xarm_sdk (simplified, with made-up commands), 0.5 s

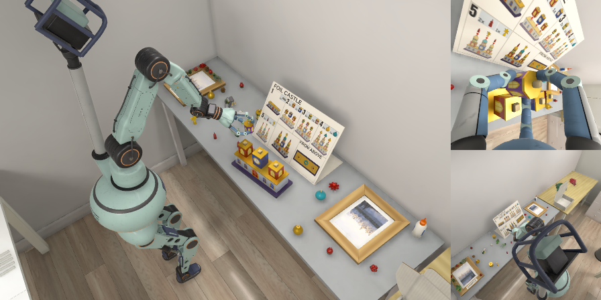R 524 -101 212, 69 -49 -53, -29 -86 42, 42, tips 0 -27 146, 23 14 146, -28 17 146. Base. Camera -157 -1135 1474, 30 58 -75, 82 -56 -10
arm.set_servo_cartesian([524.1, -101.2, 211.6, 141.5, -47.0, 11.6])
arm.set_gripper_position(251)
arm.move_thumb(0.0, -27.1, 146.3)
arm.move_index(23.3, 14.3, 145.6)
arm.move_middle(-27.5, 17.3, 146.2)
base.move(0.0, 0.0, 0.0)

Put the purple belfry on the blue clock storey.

arm.set_servo_cartesian([493.4, -210.9, 233.5, 140.9, -46.9, 11.7])
arm.set_gripper_position(164)
arm.move_thumb(0.0, -9.6, 139.6)
arm.move_index(3.9, 3.9, 136.6)
arm.move_middle(-6.0, 1.8, 136.1)
base.move(0.0, 0.1, 0.0)
